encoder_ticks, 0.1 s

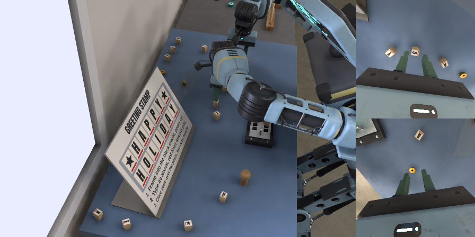R joints 142 56 -97 121 -74 93 -17, 429 -243 129, 0 0 -100, 99 -13 0, 32. L joints 131 0 -97 77 101 -85 65, 508 -68 64, 0 0 -100, -18 -98 0, 35. Torso joints 348. Base. Camera 563 1089 1033, 6 -72 -69, -99 -10 2
3668,2681,947,3426,1204,3105,1852,32,3540,2047,939,2920,3200,1081,2788,35,348,0,0,2048

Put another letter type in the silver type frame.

3668,2681,947,3426,1204,3105,1853,32,3536,2048,937,2923,3196,1085,2792,35,348,0,0,2048
